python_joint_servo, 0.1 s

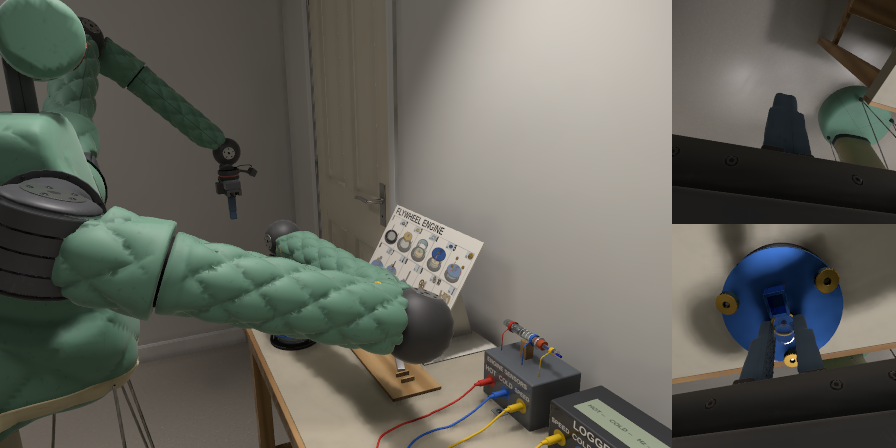R joints 69 13 -89 114 -111 95 103, 521 175 58, 0 0 -100, -4 -100 0, 20. L joints -5 130 -31 115 121 -45 2, 512 694 212, 0 0 -100, 0 -100 0, 0. Torso joints 689. Base. Camera 178 -965 615, 37 89 -26, 92 -40 -5
right.servo_j([1.199, 0.224, -1.561, 1.995, -1.943, 1.652, 1.798])
right.gripper.move(0.020)
left.servo_j([-0.092, 2.264, -0.548, 2.010, 2.119, -0.779, 0.039])
left.gripper.move(0.000)
torso.move(0.689)
base.move(0.000, 0.000, 0.000)

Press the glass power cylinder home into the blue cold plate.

right.servo_j([1.201, 0.223, -1.558, 1.997, -1.940, 1.655, 1.800])
right.gripper.move(0.000)
left.servo_j([-0.091, 2.264, -0.550, 2.012, 2.117, -0.776, 0.040])
